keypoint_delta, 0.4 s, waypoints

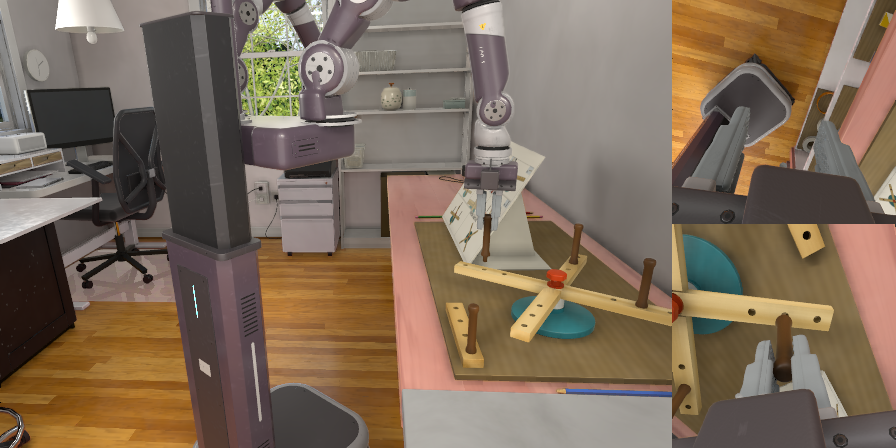R 298 283 871, 0 100 0, -93 0 37, 17. L -39 159 1516, 0 100 0, 100 0 -3, 56. Base. Camera 472, -1 30 95, 100 4 0

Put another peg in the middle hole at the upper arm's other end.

R502519507495499502506499497 L499500499502499501502500501 B500500500
